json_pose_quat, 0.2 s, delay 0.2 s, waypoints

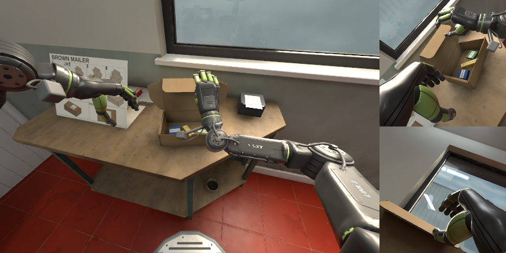R 568 -25 226, 98 18 -10, 10 4 99, 37, tips 15 21 124, 21 73 125, 4 73 125, -12 74 122, -28 76 109. L 425 199 202, 12 -12 -99, -76 63 -17, 64, tips 15 -8 125, 21 -86 126, 4 -86 125, -12 -86 122, -28 -89 109. Base. Head 0 44. Camera 104 1 457, 72 0 -69, 0 -100 0
{"right": {"position": [0.568, -0.025, 0.226], "rotation": [0.434, 0.472, 0.574, 0.509], "gripper": 0.037, "thumb": [0.015, 0.021, 0.124], "index": [0.021, 0.073, 0.125], "middle": [0.004, 0.073, 0.125], "ring": [-0.012, 0.074, 0.122], "little": [-0.028, 0.076, 0.109]}, "left": {"position": [0.425, 0.199, 0.202], "rotation": [0.030, -0.422, 0.903, -0.079], "gripper": 0.064, "thumb": [0.015, -0.008, 0.125], "index": [0.021, -0.086, 0.126], "middle": [0.004, -0.086, 0.125], "ring": [-0.012, -0.086, 0.122], "little": [-0.028, -0.089, 0.109]}, "base": [0.000, 0.000, 0.000], "head": [0.000, 0.760]}

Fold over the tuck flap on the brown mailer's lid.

{"right": {"position": [0.514, -0.065, 0.264], "rotation": [0.362, 0.540, 0.625, 0.432], "gripper": 0.042, "thumb": [0.015, 0.017, 0.124], "index": [0.021, 0.074, 0.125], "middle": [0.004, 0.074, 0.125], "ring": [-0.012, 0.075, 0.122]}, "left": {"position": [0.430, 0.211, 0.209], "gripper": 0.046, "thumb": [0.015, -0.016, 0.125], "index": [0.021, -0.081, 0.126], "middle": [0.004, -0.082, 0.125], "ring": [-0.012, -0.078, 0.122], "little": [-0.027, -0.080, 0.109]}, "base": [0.000, 0.000, 0.001]}
